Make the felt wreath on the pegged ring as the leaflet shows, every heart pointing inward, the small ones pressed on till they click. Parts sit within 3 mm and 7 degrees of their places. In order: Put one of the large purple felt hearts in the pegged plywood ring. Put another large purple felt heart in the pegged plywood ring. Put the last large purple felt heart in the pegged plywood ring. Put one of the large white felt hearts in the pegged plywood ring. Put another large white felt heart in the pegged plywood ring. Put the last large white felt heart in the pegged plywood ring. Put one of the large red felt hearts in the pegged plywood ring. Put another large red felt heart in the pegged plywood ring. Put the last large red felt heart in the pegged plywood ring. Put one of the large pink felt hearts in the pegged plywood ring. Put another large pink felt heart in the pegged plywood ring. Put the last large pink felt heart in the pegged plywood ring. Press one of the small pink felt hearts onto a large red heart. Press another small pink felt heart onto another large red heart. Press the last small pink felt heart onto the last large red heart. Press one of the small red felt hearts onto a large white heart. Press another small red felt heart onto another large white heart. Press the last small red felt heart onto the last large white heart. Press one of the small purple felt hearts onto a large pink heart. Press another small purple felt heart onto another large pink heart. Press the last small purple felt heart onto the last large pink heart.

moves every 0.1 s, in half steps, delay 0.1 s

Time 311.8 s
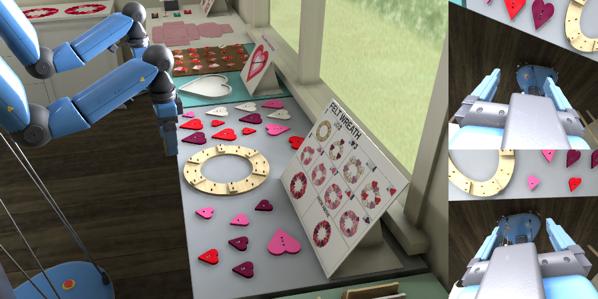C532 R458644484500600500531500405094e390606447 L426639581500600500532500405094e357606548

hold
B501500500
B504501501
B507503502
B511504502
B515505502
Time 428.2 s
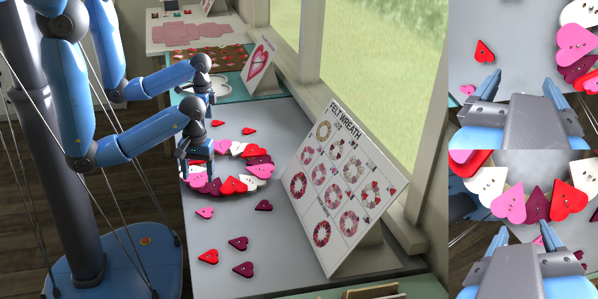C532 R475685494500600501598500478067e399649484 L475685589500600500480500402090e398650592

R515522410497494499500
R509522444497496499500
R504516475
R500510493
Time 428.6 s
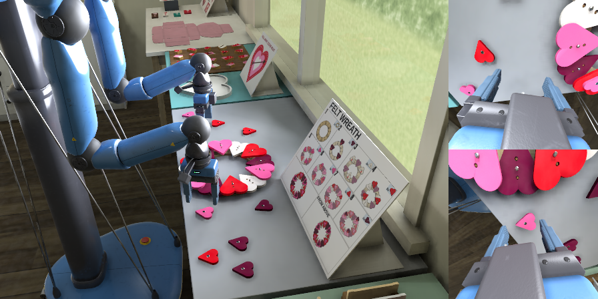C532 R478689478500600501598500482067e400649485 L475685588500600500480500402090e398650592

hold
R500502500
hold
hold
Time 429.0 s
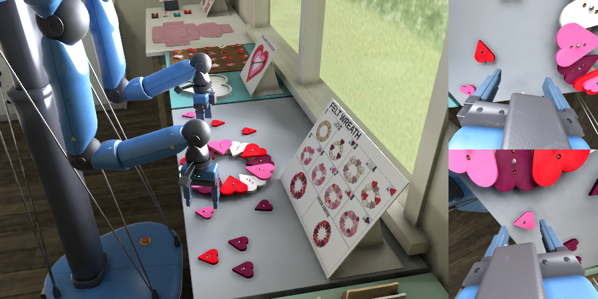C532 R478691477500600500598500482067e400649485 L475685589500600500480500402090e398650592

R503518501500498500500
R504536500
R503534501500498500500
R501522502500500500476
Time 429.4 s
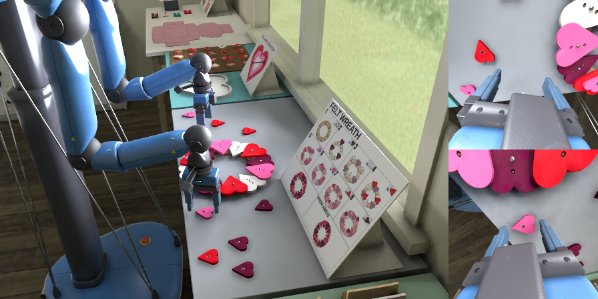C532 R478696477500600500599500483067e400649485 L475685589500600500480500402090e398650592

R500510500500500500500
hold
R500500500
hold
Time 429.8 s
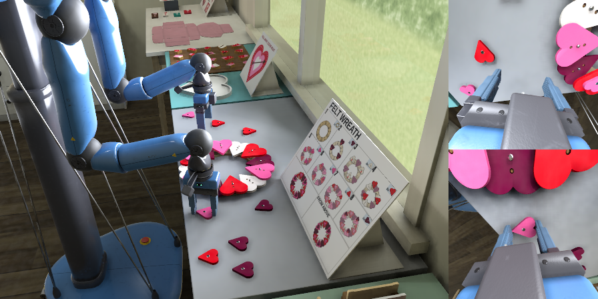C532 R478698477500600500599500483046e399649485 L475685589500600500480500402090e398650592

hold
hold
hold
R500484500
R501464502500502500500
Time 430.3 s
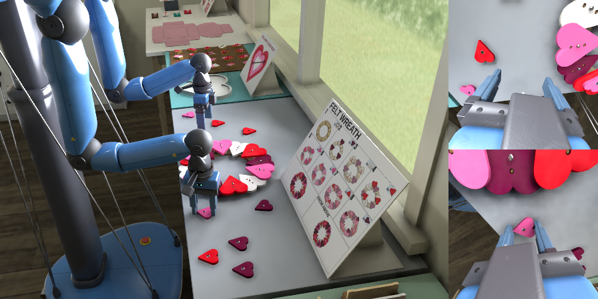C532 R478696477500600500599500483045e400649485 L475685589500600500480500402090e398650592

R508454509500512500500
R517452520500528500500
R532460539500552500500
R546474555500574500500
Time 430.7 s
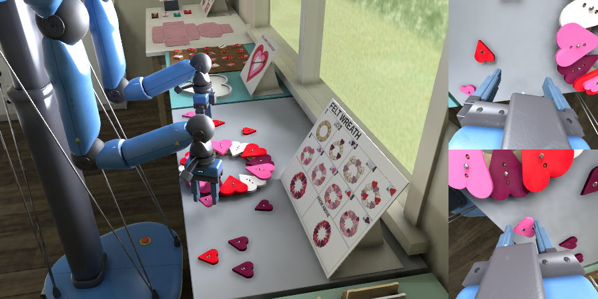C532 R481687481500600500594500467045e403649485 L475685589500600500480500402090e398650592

R552488562500584500500
R551496563501588502500
R551498563501588502500
R550500561502582499500
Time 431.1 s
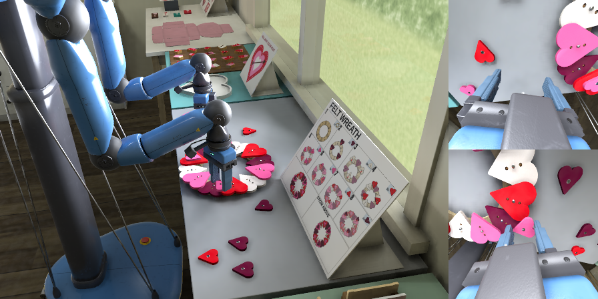C532 R494685496499600499548500412045e418649486 L475685589500600500480500402090e398650592

R538502545501562497500
R522502526502538499500
R509504511502518499500
R501506502
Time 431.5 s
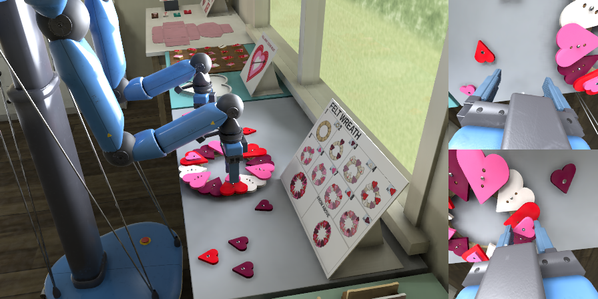C532 R500686503500600500517500401045e424648488 L475685589500600500480500402090e398650592

hold
R500502500
hold
hold
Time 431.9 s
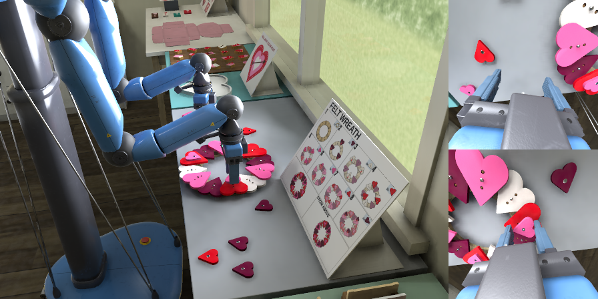C532 R499687503500600500517500401045e423648488 L475685589500600500480500402090e398650592

hold
R500508500
R499520498
R499522498
R500520500500500500497
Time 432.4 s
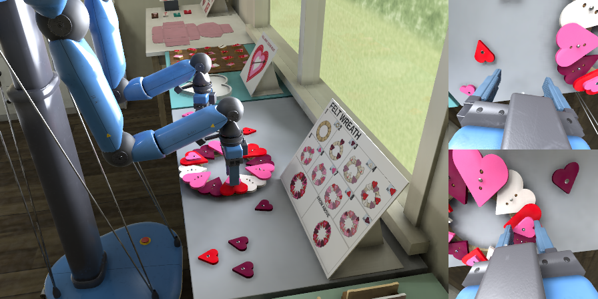C532 R499689503500600500517500401046e423648488 L475685589500600500480500402090e398650592

R500522500
R500524500
R500526500498500501492
R500522500
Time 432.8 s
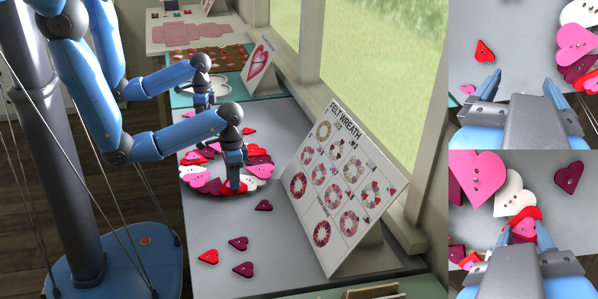C532 R499692503501600500517500401049e423648488 L474685589500600500480500402090e398649592

R500510500501500502500
R500496500
R500494500
R498494501
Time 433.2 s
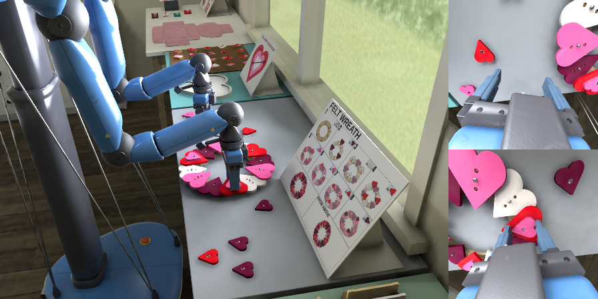C532 R500691503500600500517500401050e423648488 L475685589500600500480500402090e398650592

hold
hold
hold
hold
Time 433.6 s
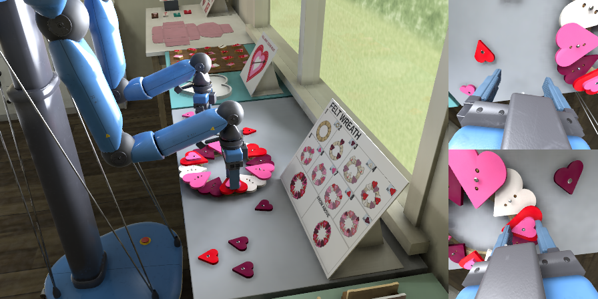C532 R499691503500600500517500401050e423648488 L475685589500600500480500402090e398650592

R500504500
R500506500500500500510
R500504500
hold
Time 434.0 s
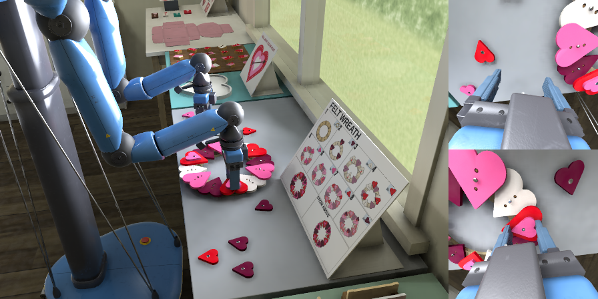C532 R500692503500600500517500401050e423648488 L475685589500600500480500402090e398650592

hold
R500498500 L499500503502502499478
R500482500 L493498516502512499500
R498466497 L482496533500526500500
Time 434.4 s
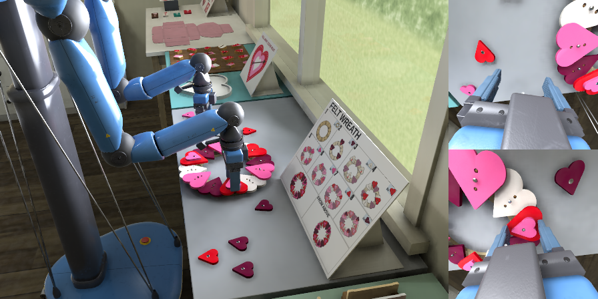C532 R499691503500600500517500401060e423648488 L475685589501600500478500402090e397649592

R496468486 L469496562500548500500
R495476471 L460498586500566500500
R488486444 L456500595501572502500
R484496417 L455500593503574501500
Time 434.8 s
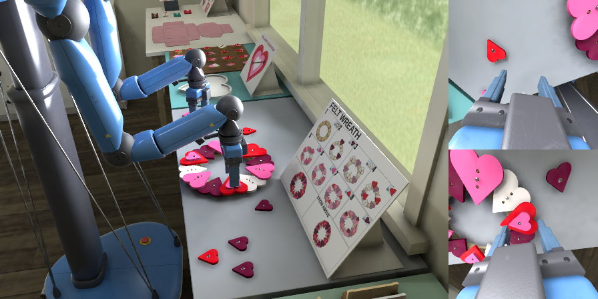C532 R499685498500600500517500401060e422648486 L467685604500600499442500419068e391649590

R481502403 L454502592503574501500
R481500400 L456508592503572501500
R485500410 L460516586502566499500
R487500434 L468520565502550499500
